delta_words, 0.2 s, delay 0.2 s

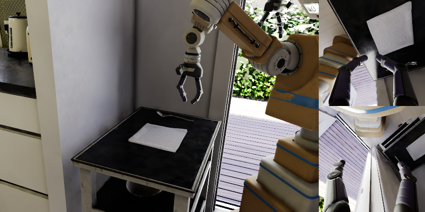R 481 72 1172, 0 100 0, -91 0 -42, 126, tips 0 -74 146, 0 74 147. L 131 315 964, 1 100 0, -77 0 64, 20, tips 0 18 146, 0 -18 146. Camera 1182, 2 34 94, 100 -5 0

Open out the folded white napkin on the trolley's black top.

R right 0 L left 23 down 35 near 15 ccw 20 open 1t500500500i500499500
